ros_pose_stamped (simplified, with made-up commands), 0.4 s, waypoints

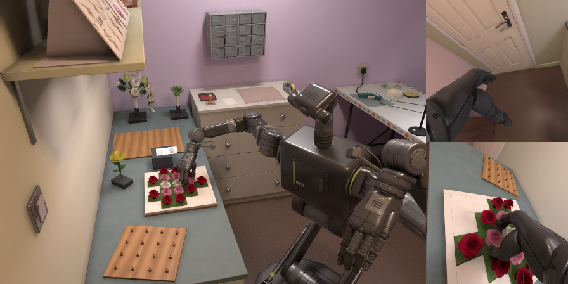R 252 -555 53, 0 0 -100, 95 31 0, 39, tips 16 19 124, 24 73 125, 7 74 125, -10 43 56, -22 42 51. L 453 330 420, 0 0 -100, -100 0 0, 96, tips 15 12 123, 21 -106 124, 4 -106 125, -13 -107 122, -28 -104 102. Base. Camera 1027 518 973, -58 -66 -48, -75 67 -3
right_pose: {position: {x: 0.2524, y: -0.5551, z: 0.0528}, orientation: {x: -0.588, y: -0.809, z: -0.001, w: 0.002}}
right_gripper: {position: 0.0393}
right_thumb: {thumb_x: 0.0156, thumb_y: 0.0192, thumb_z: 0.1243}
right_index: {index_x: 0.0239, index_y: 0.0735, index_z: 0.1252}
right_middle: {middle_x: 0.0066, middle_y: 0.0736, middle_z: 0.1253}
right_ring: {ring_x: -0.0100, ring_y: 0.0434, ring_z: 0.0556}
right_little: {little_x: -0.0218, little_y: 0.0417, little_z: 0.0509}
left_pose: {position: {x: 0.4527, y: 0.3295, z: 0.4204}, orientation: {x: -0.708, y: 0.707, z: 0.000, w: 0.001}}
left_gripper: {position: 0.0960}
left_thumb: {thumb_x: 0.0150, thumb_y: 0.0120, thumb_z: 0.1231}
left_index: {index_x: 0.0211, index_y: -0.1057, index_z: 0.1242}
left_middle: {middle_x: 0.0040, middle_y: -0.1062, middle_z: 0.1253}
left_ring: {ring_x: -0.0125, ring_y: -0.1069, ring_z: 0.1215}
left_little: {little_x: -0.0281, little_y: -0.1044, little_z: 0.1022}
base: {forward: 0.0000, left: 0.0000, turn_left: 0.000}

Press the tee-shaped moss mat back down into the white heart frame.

right_pose: {position: {x: 0.2517, y: -0.5553, z: 0.0504}, orientation: {x: -0.588, y: -0.809, z: -0.001, w: 0.002}}
right_gripper: {position: 0.0439}
right_thumb: {thumb_x: 0.0155, thumb_y: 0.0177, thumb_z: 0.1244}
right_index: {index_x: 0.0238, index_y: 0.0754, index_z: 0.1255}
right_middle: {middle_x: 0.0066, middle_y: 0.0764, middle_z: 0.1256}
right_ring: {ring_x: -0.0101, ring_y: 0.0437, ring_z: 0.0554}
right_little: {little_x: -0.0211, little_y: 0.0408, little_z: 0.0516}
left_pose: {position: {x: 0.4527, y: 0.3296, z: 0.4204}, orientation: {x: -0.708, y: 0.707, z: 0.000, w: 0.001}}
base: {forward: 0.0000, left: -0.0001, turn_left: 0.000}
